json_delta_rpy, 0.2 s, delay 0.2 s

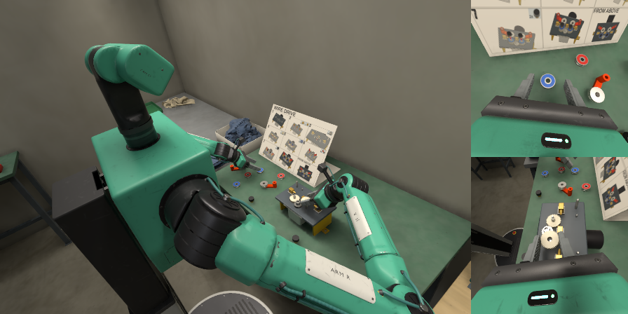R 503 -72 137, -17 73 -66, 98 22 -1, 37. L 558 345 52, 69 -25 -68, -34 -94 0, 63. Base. Camera -4 -575 851, 37 74 -56, 82 -54 -18

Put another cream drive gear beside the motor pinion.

{"right": {"position": {"x": 0.0, "y": 0.6, "z": -6.2}, "grip": 0.26}}
